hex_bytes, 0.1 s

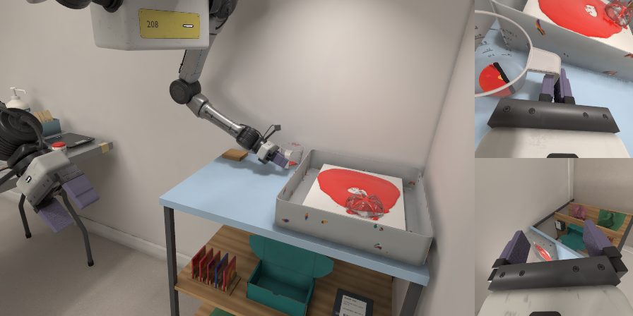R -286 309 478, 63 73 -26, -68 68 28, 94. L 197 462 1100, 83 40 -40, -38 -11 -92, 6. Base. Camera 518, 1 38 93, 100 -3 0

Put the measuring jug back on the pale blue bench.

8008008008008008000067D87FF80C802803816B0C800800800
